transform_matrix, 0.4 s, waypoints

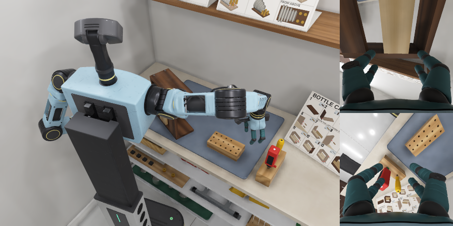R 254 -537 281, 4 1 -100, 87 50 4, 54, tips 19 -35 131, 19 35 131, -19 36 131, -19 -35 131. L 383 27 289, 79 -61 0, 61 79 0, 86, tips 19 51 131, 19 -51 131, -19 -51 131, -19 51 131. Base. Camera -637 -592 1291, 63 32 -71, 38 -92 -8
right matrix: -0.499 0.865 0.042 0.254 0.866 0.500 0.008 -0.537 -0.015 0.040 -0.999 0.281; gripper: 0.054; thumb: 0.019 -0.035 0.131; index: 0.019 0.035 0.131; middle: -0.019 0.036 0.131; ring: -0.019 -0.035 0.131
left matrix: 0.000 0.607 0.794 0.383 -0.002 0.794 -0.607 0.027 -1.000 -0.002 0.001 0.289; gripper: 0.086; thumb: 0.019 0.051 0.131; index: 0.019 -0.051 0.131; middle: -0.019 -0.051 0.131; ring: -0.019 0.051 0.131
base: 0.000 0.000 0.000

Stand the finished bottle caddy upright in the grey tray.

right matrix: -0.499 0.865 0.042 0.254 0.866 0.500 0.007 -0.538 -0.015 0.040 -0.999 0.179; index: 0.019 0.036 0.132
left matrix: -0.001 0.607 0.794 0.383 -0.003 0.794 -0.607 0.026 -1.000 -0.002 0.001 0.186
